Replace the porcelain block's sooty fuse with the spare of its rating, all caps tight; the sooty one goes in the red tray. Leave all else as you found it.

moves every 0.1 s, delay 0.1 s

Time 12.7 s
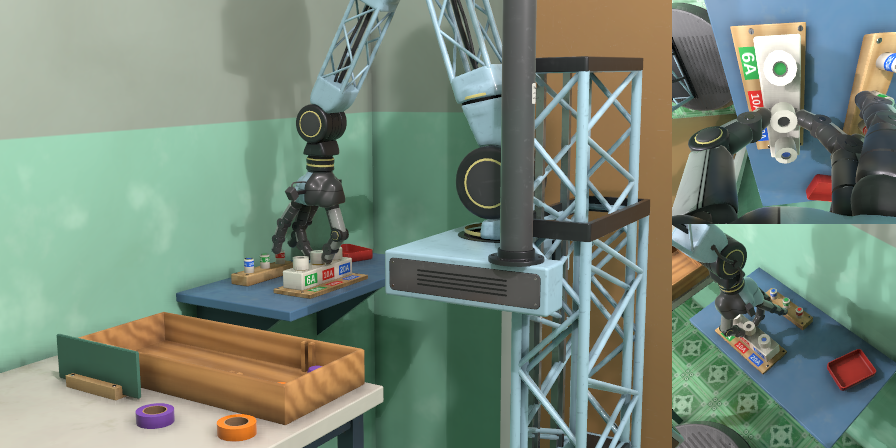C509 R488593725495600504421493561027t500473675i530594676m500524678r470605672e545429684

R502499501499462500500
R502499502499462500500
R502499502500461500500
R502499502500461500500
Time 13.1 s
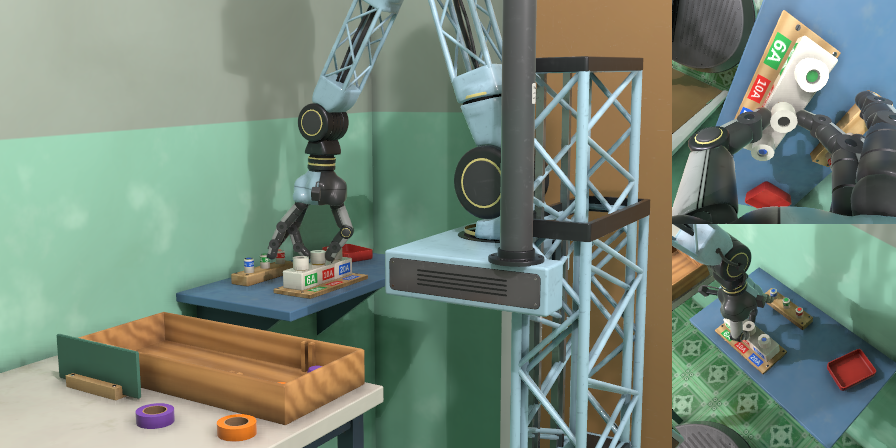C509 R488593725494600500400494507027t500473675i530594676m500524678r470605672e547429688

R501499502500460500500
R501499502500459500500
R501499502500459500500
R500499502500459500500
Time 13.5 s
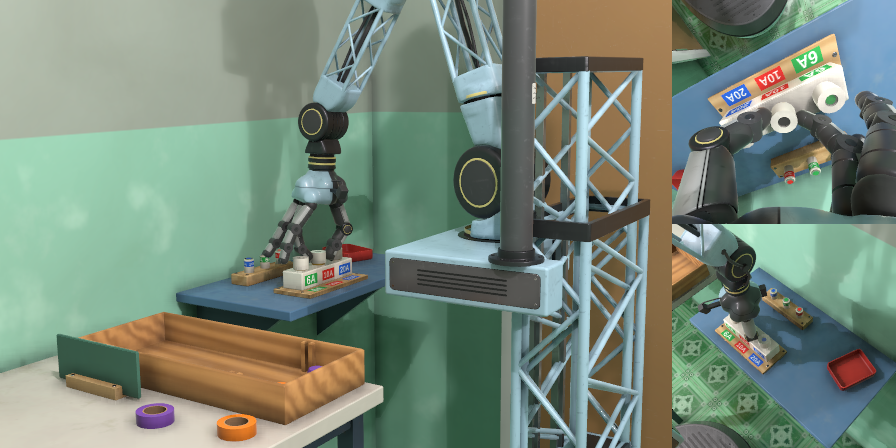C509 R488593725495600497414494449027t500473675i530594676m500524678r470605672e549429691

R500499502500457500500
R500499502500456500500
R499499501500455500500
R499499501500460500500
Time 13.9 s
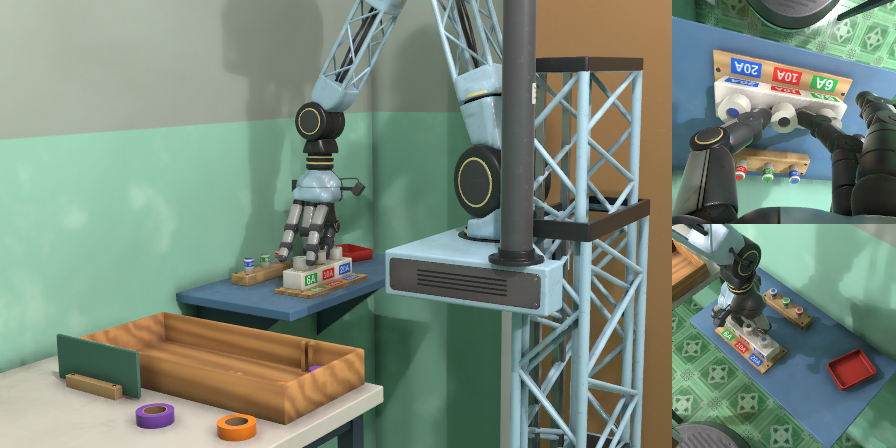C509 R489593725498600494463494407027t500473675i530594676m500524678r470605672e550430696

R499499501501468500500
R499499501501478500500t500509497m500484495r500502499
R499499501500487500500t500499500m500499500r500501500
R499499500500494500500m500501500
